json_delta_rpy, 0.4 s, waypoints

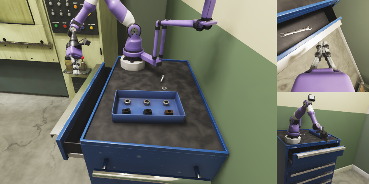R 342 33 1027, 27 70 -66, 80 21 56, 0. Camera 513 714 1386, -51 -64 -58, -80 60 4

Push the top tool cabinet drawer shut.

{"arm": {"position": {"x": 10.4, "y": -35.3, "z": -74.9}, "rotation": {"roll": -8.0, "pitch": -2.9, "yaw": 14.1}}}
